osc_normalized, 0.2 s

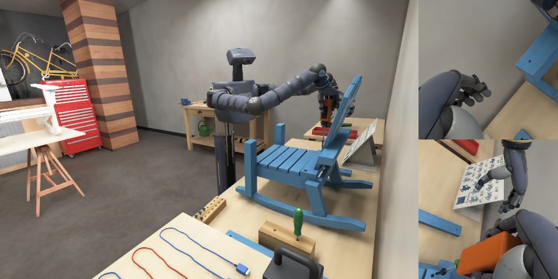R 594 63 450, 8 2 -100, 7 100 2, 37, tips 16 20 124, 22 71 125, 5 74 125, -13 65 121, -27 68 109. L 599 243 398, 0 0 -100, -99 13 0, 73, tips 15 -3 124, 21 -91 126, 4 -91 125, -13 -91 121, -28 -93 108. Base. Camera 1036 -1052 664, -75 59 -30, 63 77 -7

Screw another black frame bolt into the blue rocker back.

[-0.019, -0.021, -0.043, 0.000, 0.000, 0.000, 0.54, 0.000, 0.000, 0.000, 0.000, 0.000, 0.000, 0.000, 0.000, 0.000, 0.000, 0.000, 0.000, 0.000, 0.000, 0.000, 0.000, 0.000, 0.000, 0.000, 0.000, 0.000, -0.53, 0.000, 0.000, 0.000, 0.000, 0.000, 0.000, 0.000, 0.000, 0.000, 0.000, 0.000, 0.000, 0.000, 0.000, 0.000, 0.000, 0.000, 0.000]
